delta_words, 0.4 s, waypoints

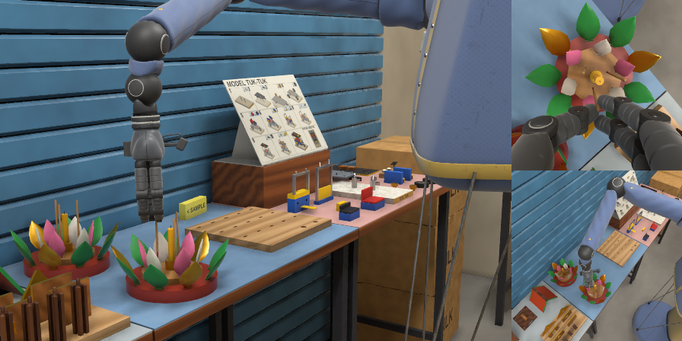R -226 354 1403, 4 100 -8, 12 -9 -99, 0, tips 0 -8 176, 15 10 178, -15 7 177. Base. Camera 503, 0 19 98, 100 1 0

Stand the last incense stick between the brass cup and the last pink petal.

R down 5 away 2 tipaway 0t500503499i500496499m500500500 B500500500
